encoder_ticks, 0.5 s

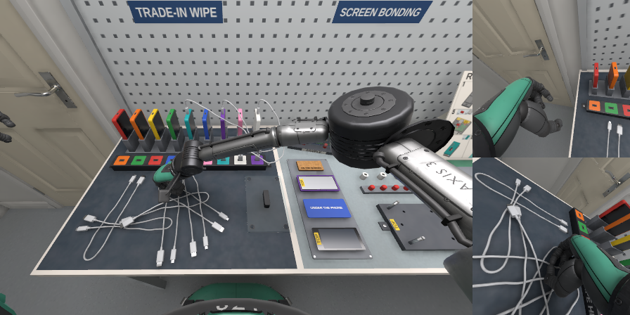R joints 91 0 -114 83 73 -30 25, 407 207 -3, -1 2 -100, 34 94 1, 0, tips 18 38 106, 19 52 108, 6 44 66, -10 41 59, -21 40 53. L joints 116 109 -93 116 77 -71 48, 411 498 254, 16 -23 -96, -82 -57 0, 26, tips 15 -18 124, 15 -75 125, 6 -43 74, -10 -40 66, -21 -39 59. Torso joints 286. Base. Head 0 43. Camera 118 0 489, 67 0 -74, 0 -100 0
3081,2049,755,2989,2882,1709,2331,0,18,38,106,19,52,108,6,44,66,-10,41,59,-21,40,53,3370,3284,992,3367,2921,1235,2597,26,15,-18,124,15,-75,125,6,-43,74,-10,-40,66,-21,-39,59,286,0,0,2048,2048,2541

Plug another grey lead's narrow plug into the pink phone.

3099,2069,789,3021,2935,1685,2316,0,18,43,104,19,48,105,6,45,65,-11,42,58,-21,40,53,3369,3284,992,3367,2921,1235,2598,26,15,-19,124,15,-75,125,6,-44,74,-10,-40,66,-21,-39,59,286,0,0,2048,2048,2540
